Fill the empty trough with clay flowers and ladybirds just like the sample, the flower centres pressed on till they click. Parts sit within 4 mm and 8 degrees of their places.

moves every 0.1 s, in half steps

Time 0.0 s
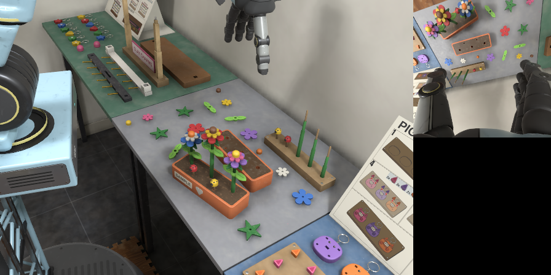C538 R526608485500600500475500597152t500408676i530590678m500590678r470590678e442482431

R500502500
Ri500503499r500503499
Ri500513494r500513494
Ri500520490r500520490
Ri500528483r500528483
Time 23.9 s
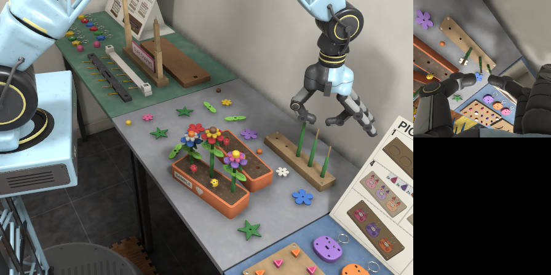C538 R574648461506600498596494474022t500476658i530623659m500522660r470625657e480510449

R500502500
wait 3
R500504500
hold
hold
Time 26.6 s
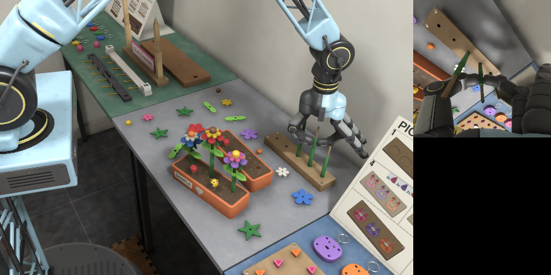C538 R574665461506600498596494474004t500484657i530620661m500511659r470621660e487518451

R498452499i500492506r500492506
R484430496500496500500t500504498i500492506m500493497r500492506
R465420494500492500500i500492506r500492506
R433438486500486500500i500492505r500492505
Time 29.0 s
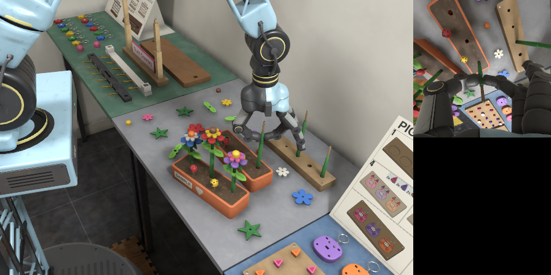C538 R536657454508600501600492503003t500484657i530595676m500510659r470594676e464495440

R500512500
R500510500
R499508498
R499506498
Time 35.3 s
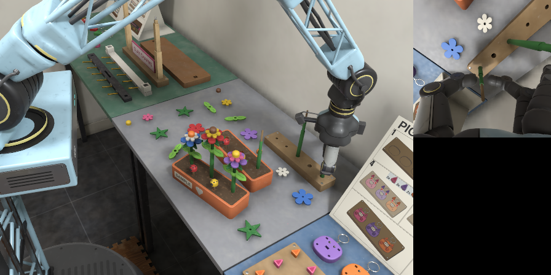C538 R580674451502600506526494596018t500479657i530625657m500519660r470622659e500526422

Rm500495500
R499502498t500503500m500495500
Rt500503500m500495500
Rt500503500m500495500
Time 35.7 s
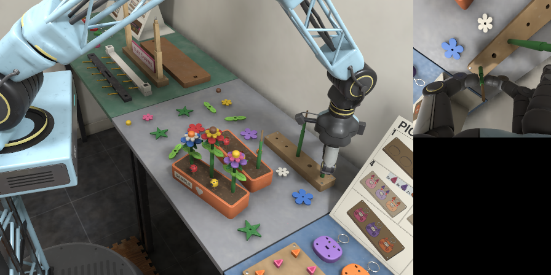C538 R580674451502600506526494596008t500482658i530625657m500514660r470622660e500526422

Rt500504500m500495500
R500500500t500504500m500495500
R500494500t500500499i500499501m500498499r500502498
R500486500t500501498i500495504m500496497r500499500
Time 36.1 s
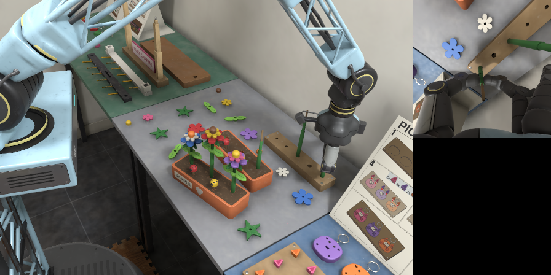C538 R580673451502600506526494596005t500483658i530624657m500511661r470621660e499526422

R500470500t500503497i500493506m500493495r500495504
R500454500i500492506r500493505
R500428500t500505498i500492506m500493496r500494504
R495410504500502500500i500492506m500493497r500496503
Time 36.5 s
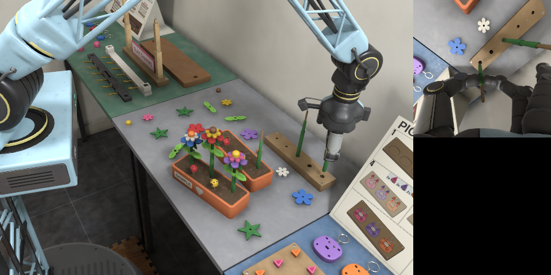C538 R580660451502600506526494596003t500484657i530615665m500511659r470608670e495520421

R481402512501506502500i500492505
R459410523501512502500i500492505r500501499
R434438536501522502500i500492505
R414470547500530500500i500492505
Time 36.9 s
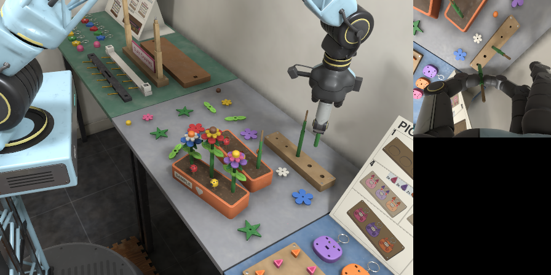C538 R569644457503600506538493592003t500484657i530605671m500511660r470605672e483507423

R403498552501532502500i500492505
R401512553501532502500
R401518553501534502500
R401518554499534502500
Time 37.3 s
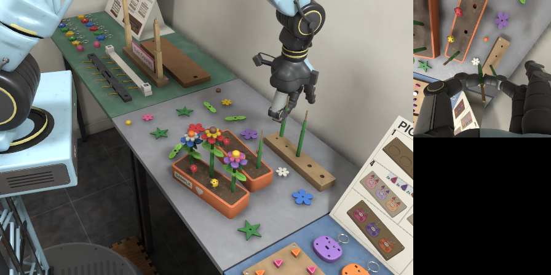C538 R548646468504600506560493580003t500484657i530598675m500511660r470603673e471498431

R400516555499532502500
R401516553500532500500
R401516553500532500500
R405516551501532502500
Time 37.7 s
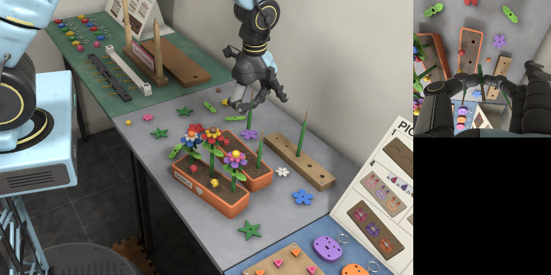C538 R527649480505600505577493563003t500484657i530598675m500511660r470603673e460493441

R418520545501526502500
R437524533501520502500
R462526520501512502500
R485526506
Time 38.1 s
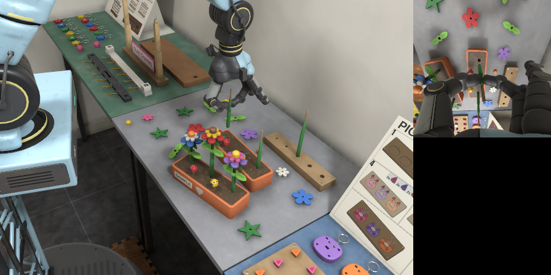C538 R515654486505600504585493553003t500484657i530598675m500511660r470603673e455492448

R496516501
R500506500500500500500
hold
hold
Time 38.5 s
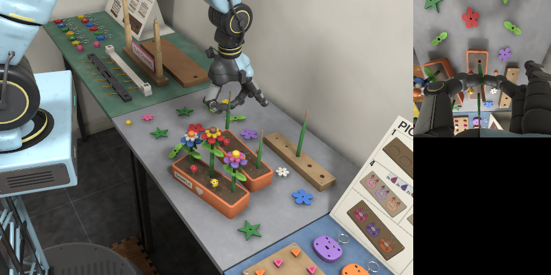C538 R515655486505600504585493552003t500484657i530598675m500511660r470603673e456492449

R500516500
R501530502501500498500
R499534502
R498530501501500498500
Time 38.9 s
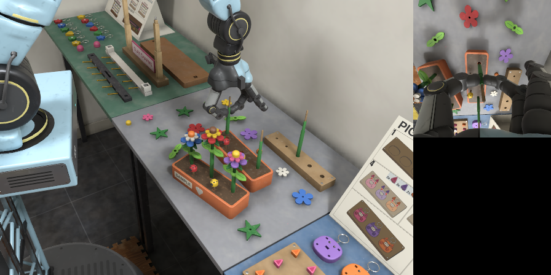C538 R515660486506600505585492553003t500484657i530598675m500511660r470603673e459494451

R500522500
R500516500
R500512500
R499510498
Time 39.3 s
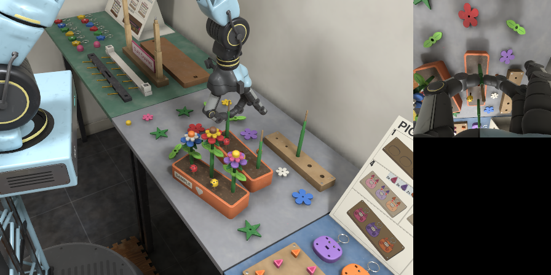C538 R515663486507600505585492552003t500484657i530598675m500511660r470603673e461496452

R500510500
R500510500
R500508500
R500506500
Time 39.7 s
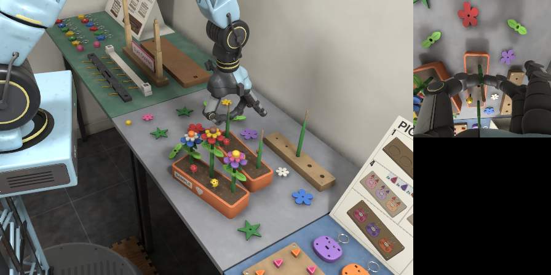C538 R515664486507600505585492552003t500484657i530598675m500511660r470603673e462497453

hold
R500504500
hold
hold
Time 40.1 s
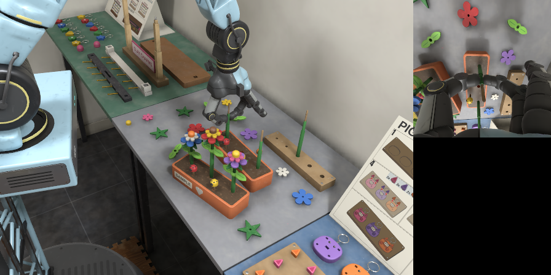C538 R515665486507600505585492552003t500484657i530598675m500511660r470603673e462497453

hold
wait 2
R500512500
R500522500
R500526500
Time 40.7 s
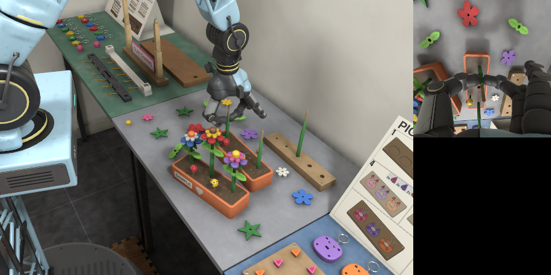C538 R515667486507600505585492552003t500484657i530598675m500511660r470603673e463498453

R500522500t500503499m500494497r500504498
R500514500t500501500m500498499r500501499
R500508500t500499500m500501500r500499500
Rr500499501
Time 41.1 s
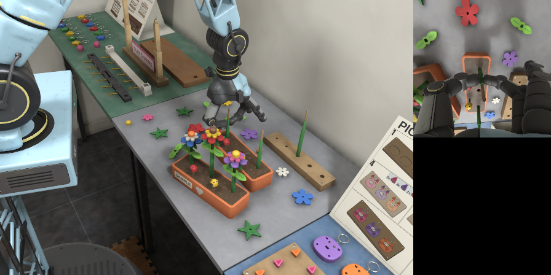C538 R515670486507600505585492552005t500484658i530598675m500512660r470603673e465500455

Rt500499500m500501500r500496502
Rt500499500
Rt500496500i500503498m500504500r500501500
Rt500492501i500511494m500509500r500509495
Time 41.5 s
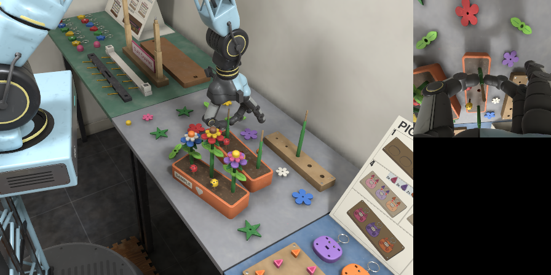C538 R515670486507600505585492552008t500482657i530599675m500513660r470601674e465500455

R499500498t500492500i500516490m500509500r500516489
R499498498t500496500i500518487m500506500r500515489
R500494500t500499500i500515489m500502500r500509493
R500486500i500511492r500507494
